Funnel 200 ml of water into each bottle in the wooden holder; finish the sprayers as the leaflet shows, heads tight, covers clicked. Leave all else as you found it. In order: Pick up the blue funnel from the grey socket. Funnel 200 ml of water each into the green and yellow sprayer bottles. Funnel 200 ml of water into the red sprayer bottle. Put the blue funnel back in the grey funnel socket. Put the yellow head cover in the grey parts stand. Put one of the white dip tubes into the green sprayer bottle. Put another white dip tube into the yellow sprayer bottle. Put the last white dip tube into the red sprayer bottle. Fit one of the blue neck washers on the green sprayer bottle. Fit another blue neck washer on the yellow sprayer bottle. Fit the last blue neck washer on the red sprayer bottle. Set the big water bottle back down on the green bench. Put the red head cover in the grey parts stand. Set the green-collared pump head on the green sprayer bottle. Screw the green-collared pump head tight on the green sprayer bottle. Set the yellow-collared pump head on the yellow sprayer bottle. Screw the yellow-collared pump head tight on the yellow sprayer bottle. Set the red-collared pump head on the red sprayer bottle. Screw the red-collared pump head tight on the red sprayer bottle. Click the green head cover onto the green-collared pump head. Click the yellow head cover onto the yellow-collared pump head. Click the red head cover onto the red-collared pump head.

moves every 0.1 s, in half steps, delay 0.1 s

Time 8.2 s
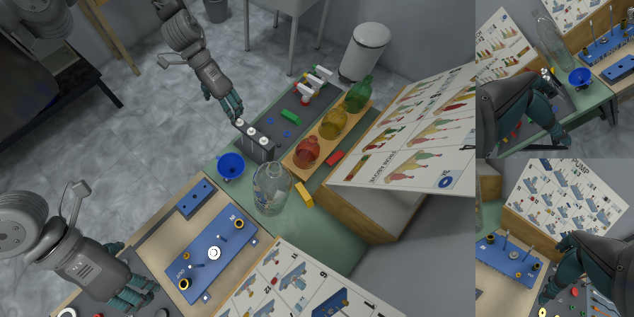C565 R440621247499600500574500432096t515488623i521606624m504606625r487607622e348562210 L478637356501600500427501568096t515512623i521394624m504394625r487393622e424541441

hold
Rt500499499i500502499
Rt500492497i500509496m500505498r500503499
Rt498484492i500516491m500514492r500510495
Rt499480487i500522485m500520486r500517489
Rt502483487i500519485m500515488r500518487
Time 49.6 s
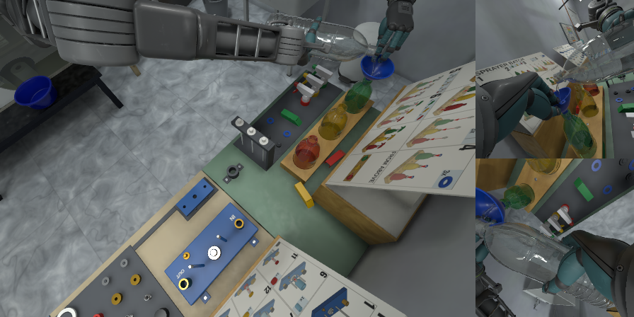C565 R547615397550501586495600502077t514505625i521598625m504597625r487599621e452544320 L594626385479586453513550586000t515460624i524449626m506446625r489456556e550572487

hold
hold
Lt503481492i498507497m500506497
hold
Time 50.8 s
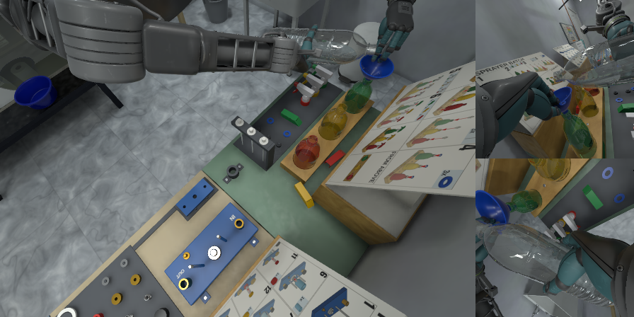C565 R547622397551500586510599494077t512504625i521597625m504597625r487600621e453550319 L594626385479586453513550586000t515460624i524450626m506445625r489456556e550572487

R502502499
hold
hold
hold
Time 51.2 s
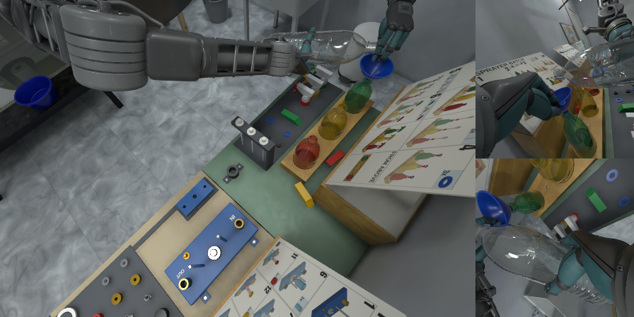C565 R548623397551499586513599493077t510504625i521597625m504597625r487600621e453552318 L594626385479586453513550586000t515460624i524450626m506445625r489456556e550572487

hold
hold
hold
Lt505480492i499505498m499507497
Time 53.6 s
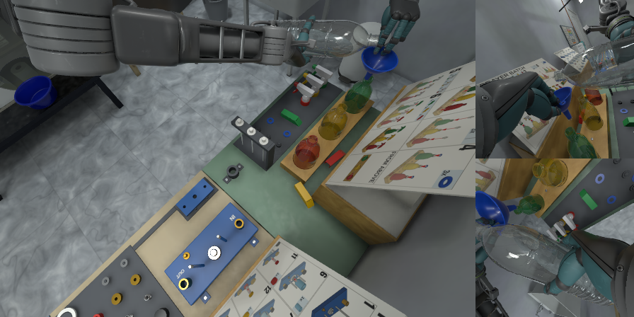C565 R541612390555499584510599495077t511504625i521597625m504597625r487600621e443541311 L586615376479586453514550585000t515460624i524450626m506445625r489456556e550569488

R445498444504506505500 L442502435499502496500
R448498446504506505500 L443500439499502496500
R455498453 L451502448
R467496466501502504500 L465500462499502498500
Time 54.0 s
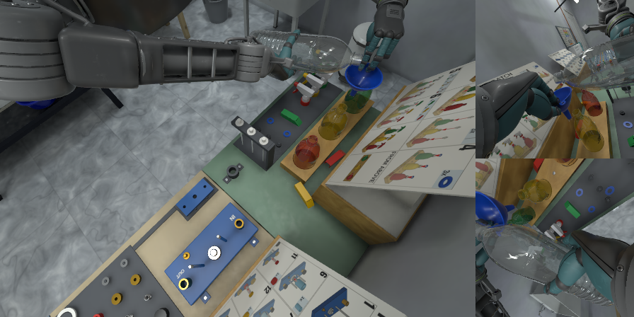C565 R531612380558499581508600496077t511504625i521597625m504597625r487600621e434540304 L576615365480586453516550585000t515460624i524450626m506445625r489456556e551569484

R483498483 L483500479
hold
L500498500
hold
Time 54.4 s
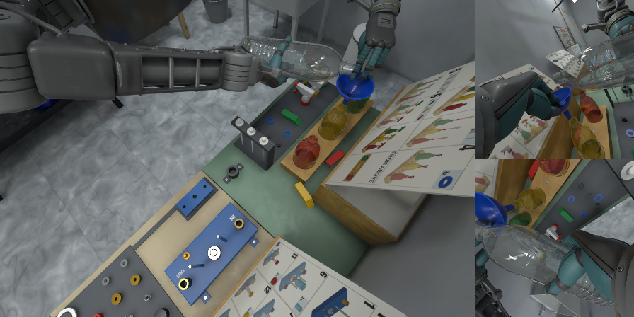C565 R526612375559499581507600496077t511504625i521597625m504597625r487600621e429539301 L571616359481586453517550585000t515460624i524450626m506445625r489456556e552569482

hold
hold
hold
hold
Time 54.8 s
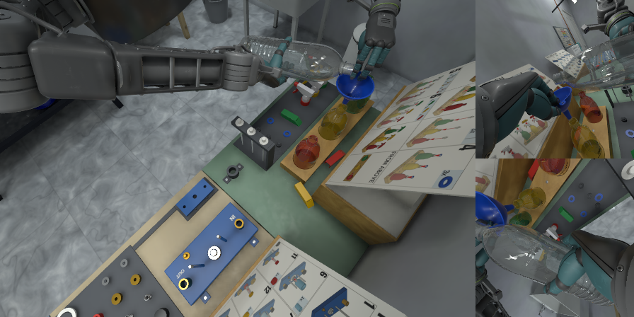C565 R526612376559499581507600496077t511504625i521597625m504597625r487600621e429539301 L571615359481586453517550585000t515460624i524450626m506445625r489456556e552569482

hold
hold
hold
R499512498 L500514500498496501500
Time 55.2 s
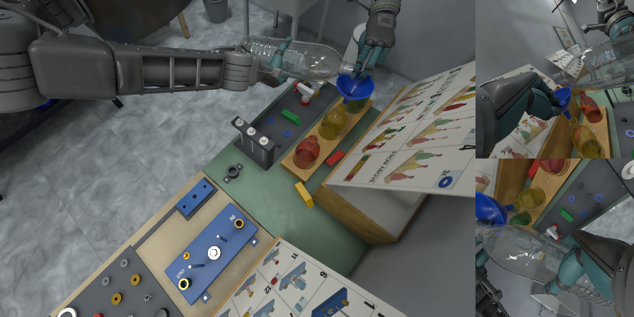C565 R526612376559499581507600496077t511504625i521597625m504597625r487600621e429539301 L571615359481586453517550585000t515460624i524450626m506445625r489456556e552569482

R497528499 L498528501496496501500
R496536500 L496538501496496501500
R498534501503502501500 L498536501
R500532500 L500534500
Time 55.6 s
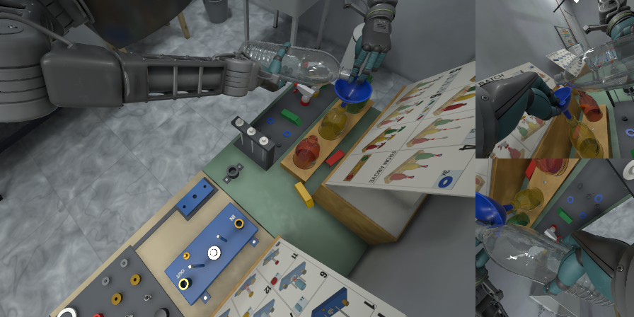C565 R526617376559499581507600496077t511504625i521597625m504597625r487600621e430545300 L570621360481585451515552584000t515460624i524450626m506445625r489456556e552572482

R500530500 L502528499
R502516499 L502518499
hold
hold
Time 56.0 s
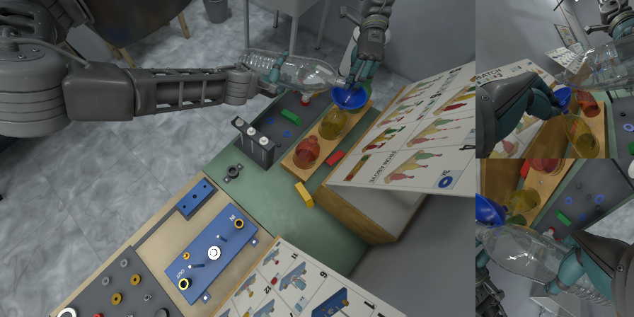C565 R526623376560498580507600497077t511504625i521597625m504597625r487600621e430549299 L570626360481585451515552584000t515460624i524450626m506445625r489456556e552574482

R500498500
hold
hold
hold
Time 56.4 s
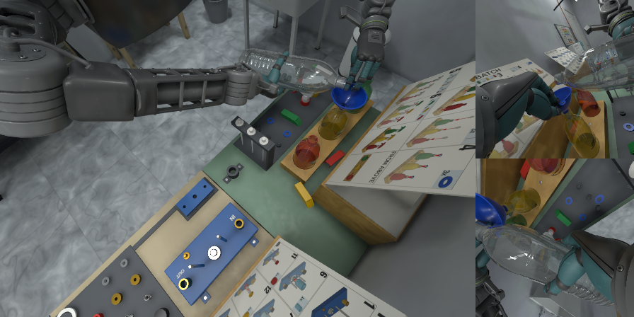C565 R526623376560498580507600497077t511504625i521597625m504597625r487600621e430549299 L570626360481585451515552584000t515460624i524450626m506445625r489456556e552574482

hold
hold
hold
Lm500508496
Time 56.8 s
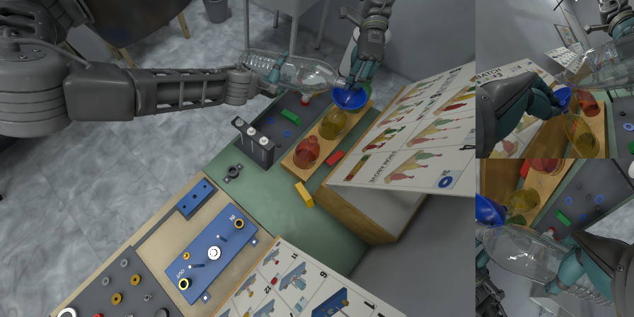C565 R526623376560498580507600497077t511504625i521597625m504597625r487600621e430549299 L570626360481585451515552584000t515460624i524450626m506445625r489456556e552574482

hold
hold
hold
hold
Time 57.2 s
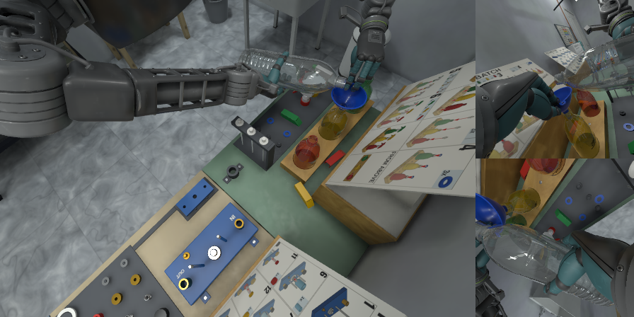C565 R526623376560498580507600497077t511504625i521597625m504597625r487600621e430549299 L570626360481585451515552584000t515460624i524450626m507446625r489456556e552574482

hold
hold
R500496500
R500494500501500504500
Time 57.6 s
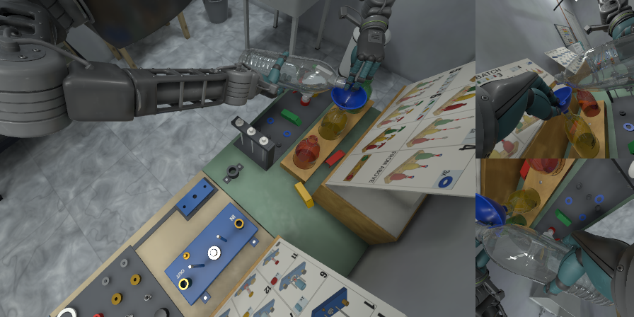C565 R526623376560498580507600497077t511504625i521597625m504597625r487600621e430549299 L570626360481585451515552584000t515460624i524450626m507446625r489456556e552574482

R500492500
R503492501502500506500
R501490502502500506500
R500488500502500506500
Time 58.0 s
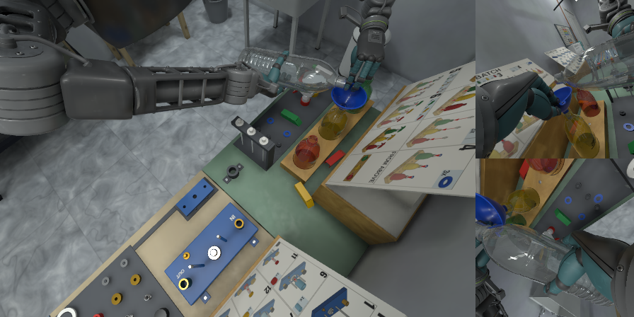C565 R526622376560499580505600498077t511504625i521597625m504597625r487600621e430548299 L570626360481585451515552584000t515460624i524450626m507446625r489456556e552574482

R498488501504500505500
R500490500505500507500
R500490500503500507500
R502488499503500507500
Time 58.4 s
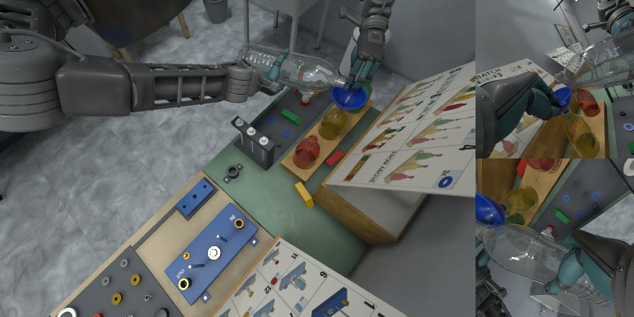C565 R525620376560499580502600500077t512504625i521597625m504597625r487600621e430546300 L570626360481585451515552584000t515460624i524450626m507446625r489456556e552574482

R500488500
R500490500504500505500
R500492500504500505500
R502492499502500506500e505490507
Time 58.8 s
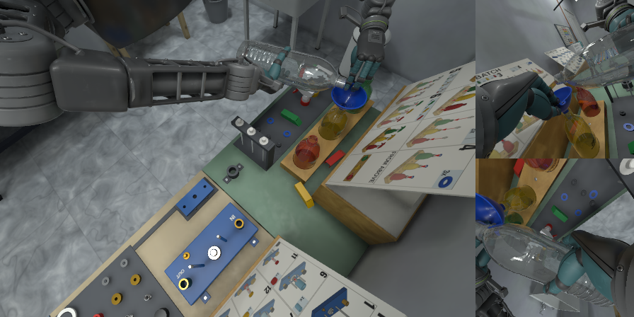C565 R525618376560499580499600502077t512504625i521597625m504597625r487599621e430544300 L570626360481585451515552584000t515460624i524449626m507446625r489456556e552574482

Re505488507 Lt506480492m498509495
R501494502
R500494500501500502500
R500494500501500504500 Lm500507497
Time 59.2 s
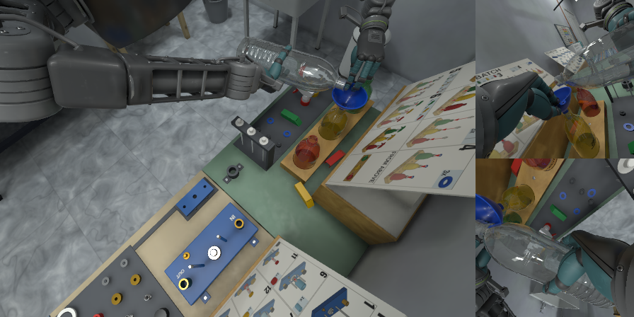C565 R525618376560500580497600503077t513504625i521597625m504596626r487599621e430543301 L570626360481585451515552584000t516460624i524449626m505446625r489456556e552574482

R502494499
R502494499501500504500
hold
hold
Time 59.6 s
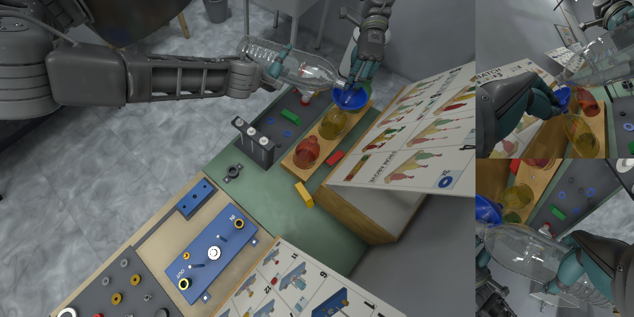C565 R525617376560500580495600504077t513504625i521597625m504596626r487599621e431542301 L570626360481585451515552584000t516460624i524449626m506446625r489456556e552574482

hold
hold
R500496500
hold
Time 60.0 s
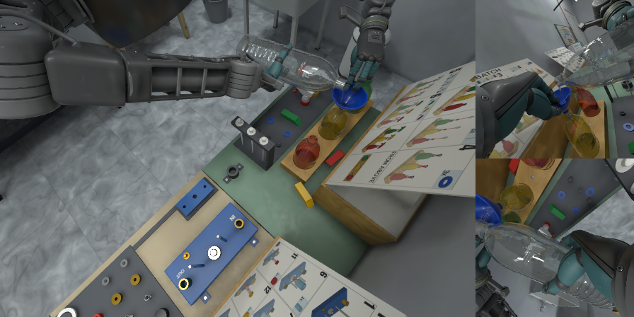C565 R525617376560500580495600504077t514504625i521597625m504596626r487599621e431542301 L570626360481585451515552584000t516460624i524449626m506446625r489456556e552574482

hold
hold
R502496499
R502496499501500502500
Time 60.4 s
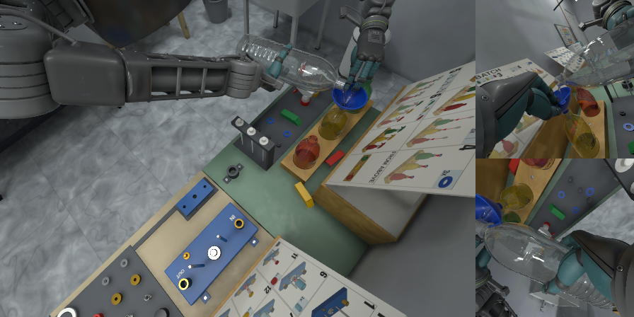C565 R525617376560500580495600504077t514504625i521597625m504596626r487599621e430542301 L570626360481585451515552584000t516460624i525449626m506446625r489456556e552574482

hold
Lt504480492m500507496
hold
hold
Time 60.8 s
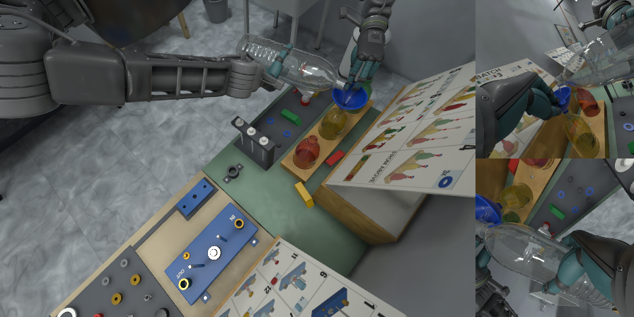C565 R525616376560500580494600504077t514504625i521597625m504596626r487599621e430542301 L570626360481585451515552584000t516460624i525449626m506446625r489456556e552574482

hold
hold
hold
R500496500501500502500
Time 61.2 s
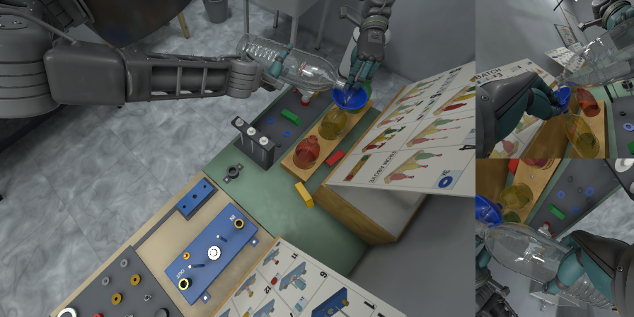C565 R525616376560500580494600504077t514504625i521597625m504596626r487599622e431542301 L570626360481585451515552584000t516460624i525449626m507446625r489456556e552574482

R500494500
hold
R502496499
hold
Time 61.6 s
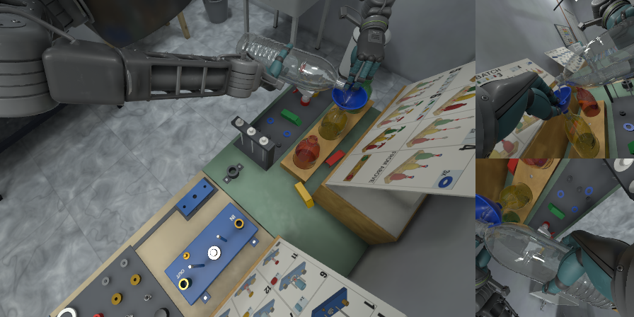C565 R525616376560500580493600505077t514504625i521597625m504596626r487599622e430542301 L570626360481585451515552584000t516460624i525449626m507446625r489456556e552574482

hold
hold
R500496500501500502500
hold
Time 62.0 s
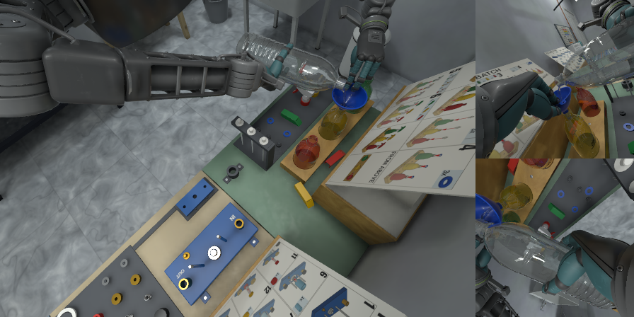C565 R525616376560500580493600505077t514504625i521597625m504596626r487599622e430542301 L570626360481585451515552584000t516460624i525449626m507446625r489456556e552574482

hold
hold
R502496499
hold
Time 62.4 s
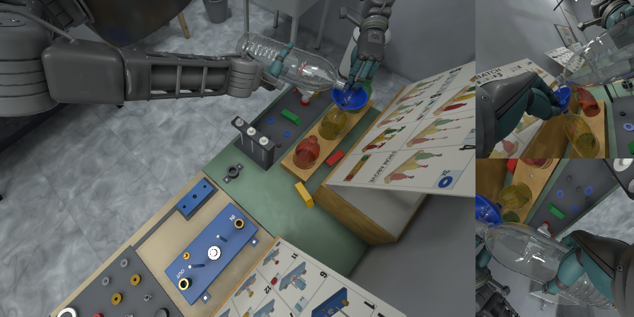C565 R525616376560500580493600505077t514504625i521597625m504596626r487599622e430541301 L570626360481585451515552584000t516460624i525449626m507446625r489456556e552574482

hold
hold
hold
hold
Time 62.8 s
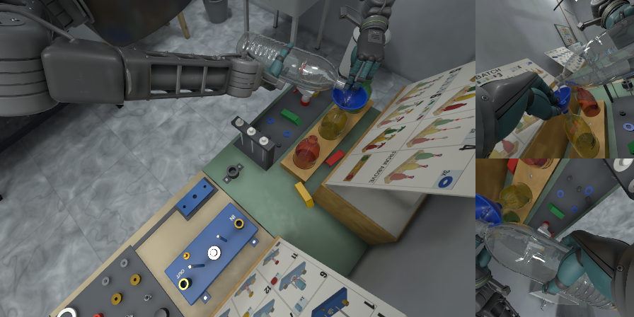C565 R525616376560500580493600505077t514504625i521597625m504596626r487599622e430541301 L570626360481585451515552584000t516460624i525449626m507446625r489456556e552574482

hold
hold
R500496500501500502500
hold
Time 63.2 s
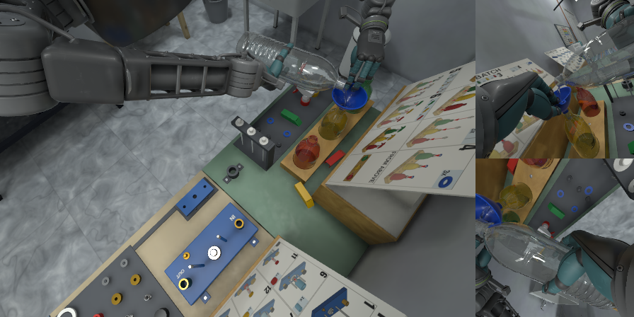C565 R525616376560500580493600505077t514504625i521597625m504596626r487599622e430541301 L570626360481585451515552584000t516460624i525449626m507446625r489456556e552574482

hold
hold
hold
hold
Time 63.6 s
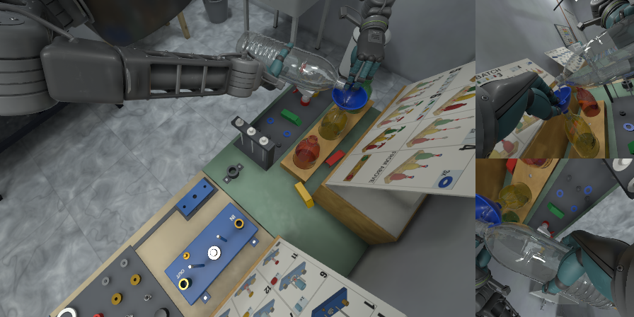C565 R525615376560500580492600505077t514504625i521597625m504596626r487599622e430541301 L570626360481585451515552584000t516460624i525449626m507446625r489456556e552574482

hold
hold
hold
hold
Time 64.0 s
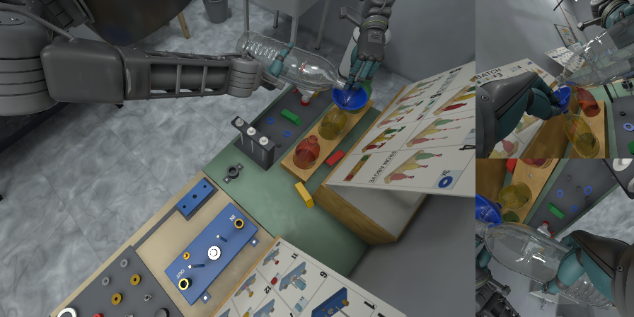C565 R525615376560500580492600505077t515504625i521597625m504596626r487598622e430541301 L570626360481585451515552584000t516460624i525449626m507446625r489456556e552574482

hold
hold
hold
hold
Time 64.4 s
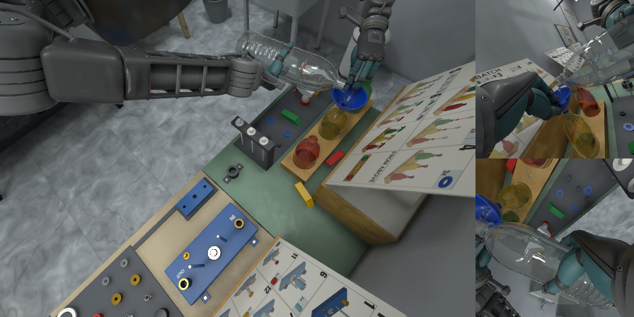C565 R525615376560500580492600505077t515504625i521597625m504596626r487598622e430541301 L570626360481585451515552584000t516460624i525449626m507446625r489456556e552574482

hold
hold
hold
hold
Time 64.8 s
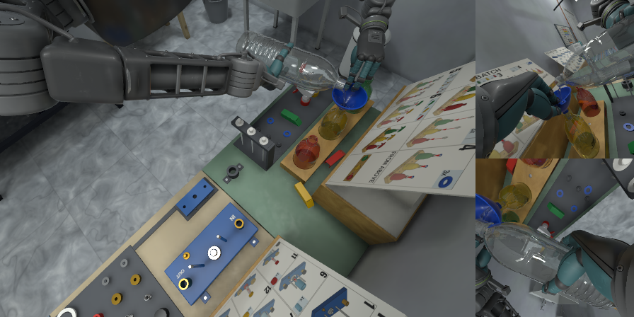C565 R525615376560500580492600505077t515504625i521597625m504596626r487598622e430541301 L570626360481585451515552584000t516460624i525449626m507446625r489456556e552574482

hold
hold
hold
hold
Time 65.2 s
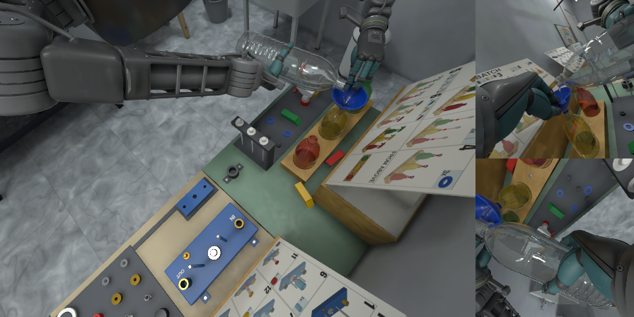C565 R525615376560500580492600505077t515504625i521597625m504596626r487598622e430541301 L570626360481585451515552584000t516460624i525449626m507446625r489456556e552574482

hold
hold
hold
hold
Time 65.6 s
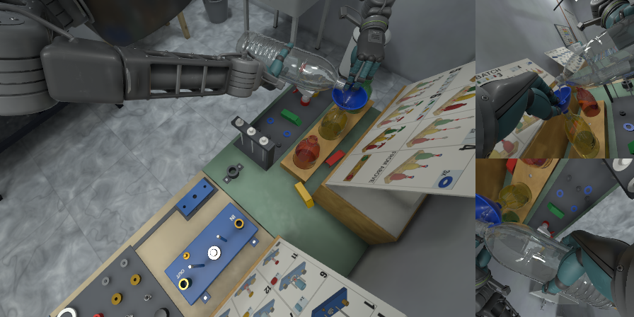C565 R525615376560500580492600505077t515504625i521597625m504596626r487598622e430541301 L570626360481585451515552584000t516460624i525449626m507446625r489456556e552574482

hold
Li498507497
hold
hold
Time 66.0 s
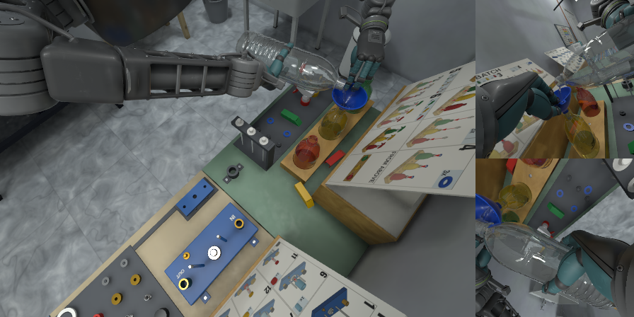C565 R525615376560500580492600505077t515504625i521597625m504596626r487598622e430541301 L570626360481585451515552584000t516460624i525449626m507446625r489456556e552574482

hold
hold
hold
hold
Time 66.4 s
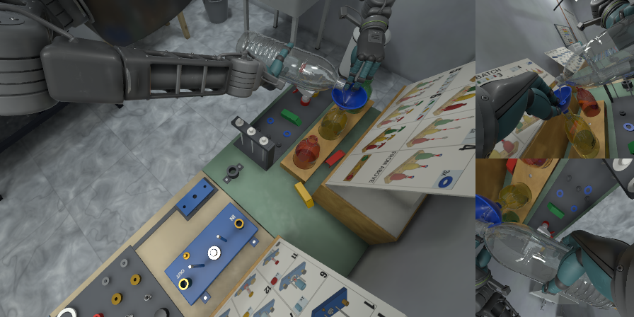C565 R525615376560500580492600505077t515504625i521597625m504596626r487598622e430541301 L570626360481585451515552584000t516460624i525449626m507446625r489456556e552574482

hold
hold
hold
hold
